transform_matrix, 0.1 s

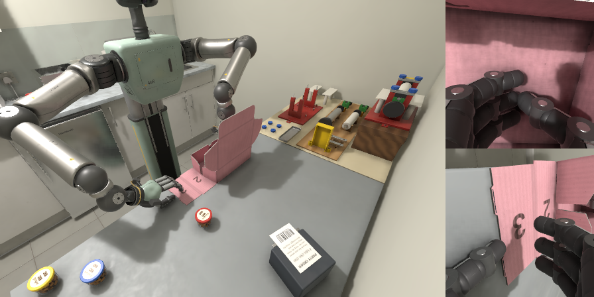R 505 -267 32, -1 81 -59, 1 59 81, 28, tips 0 -23 145, 23 23 147, 0 23 147, -23 23 147. L 507 57 18, 1 5 -100, 1 100 5, 0, tips 0 6 142, 23 -5 144, 0 -8 144, -23 -5 144. Base. Camera 1010 -502 613, -56 58 -59, 74 68 -4
right matrix: -1.000 0.006 -0.010 0.505 -0.004 0.591 0.806 -0.267 0.011 0.806 -0.591 0.032; gripper: 0.028; thumb: 0.000 -0.023 0.145; index: 0.023 0.023 0.147; middle: 0.000 0.023 0.147; ring: -0.023 0.023 0.147
left matrix: -1.000 0.008 0.012 0.507 0.009 0.999 0.051 0.057 -0.011 0.051 -0.999 0.018; gripper: 0.000; thumb: 0.000 0.006 0.142; index: 0.023 -0.005 0.144; middle: 0.000 -0.008 0.144; ring: -0.023 -0.005 0.144
base: 0.000 0.000 0.000

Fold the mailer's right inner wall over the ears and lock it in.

right matrix: -1.000 0.009 -0.011 0.506 -0.004 0.592 0.806 -0.267 0.014 0.806 -0.592 0.031; gripper: 0.030; thumb: 0.000 -0.025 0.145
left matrix: -1.000 0.008 0.008 0.506 0.009 0.999 0.053 0.058 -0.007 0.053 -0.999 0.009; gripper: 0.008; thumb: 0.000 0.014 0.145; index: 0.023 -0.013 0.148; middle: 0.000 -0.012 0.148; ring: -0.023 -0.012 0.147
